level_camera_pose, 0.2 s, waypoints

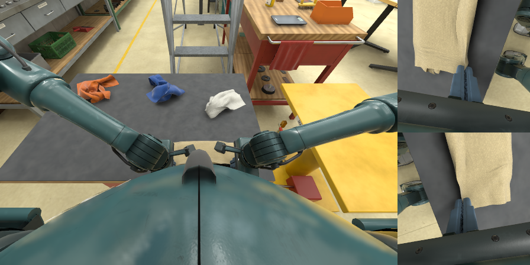R 121 476 209, -12 96 25, 1 -25 97, 2. L -90 476 203, 10 96 26, 0 27 -96, 2. Base. Head 0 54. Camera 1298, 0 81 58, 100 0 0
R530619302488596525501475597002 L477619301510596526500527404002 B500500500 E500500

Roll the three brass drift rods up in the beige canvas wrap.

R530619302488596525501475597026 L477619301510596526500527404026
